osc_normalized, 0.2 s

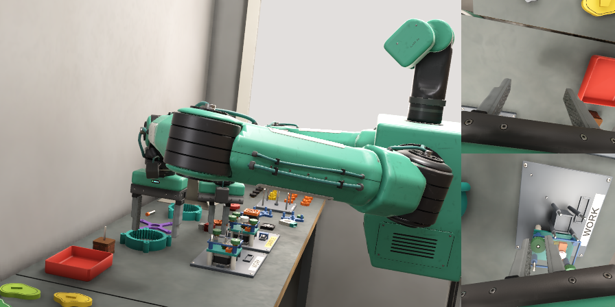R 497 -55 84, 0 -1 -100, -95 -33 0, 21. L 578 162 128, 0 0 -100, 100 0 0, 80. Base. Camera 156 1282 493, 23 -96 -15, -96 -25 10

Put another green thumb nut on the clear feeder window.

[-0.002, -0.002, 0.000, 0.000, 0.003, -0.218, 0.35, 0.000, 0.000, 0.000, 0.000, 0.000, 0.000, -0.46, 0.000, 0.000, 0.000]
